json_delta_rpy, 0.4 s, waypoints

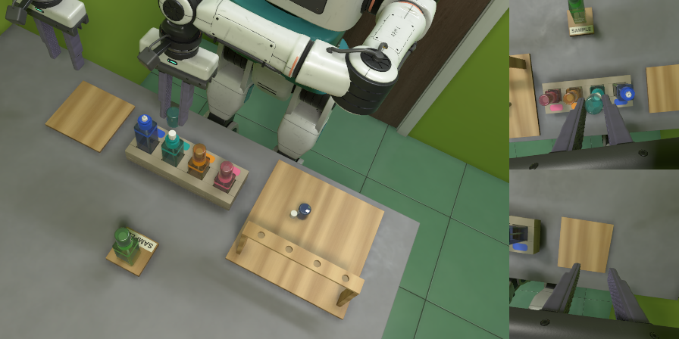R 433 -324 188, 0 0 -100, 6 -100 0, 47. L 442 -50 219, 17 2 -99, 10 -99 0, 27. Base. Camera 869 256 1008, -46 -13 -88, -49 86 13

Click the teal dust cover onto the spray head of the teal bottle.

{"right": {"position": {"x": 0.4, "y": 0.3, "z": -0.2}, "rotation": {"roll": 0.2, "pitch": -0.1, "yaw": 0.3}}, "left": {"position": {"x": 0.3, "y": -5.8, "z": -5.8}, "rotation": {"roll": -0.3, "pitch": 0.0, "yaw": 0.5}, "grip": 0.15}, "base": {"forward": -0.1, "left": 0.0, "turn_left": 0.0}}
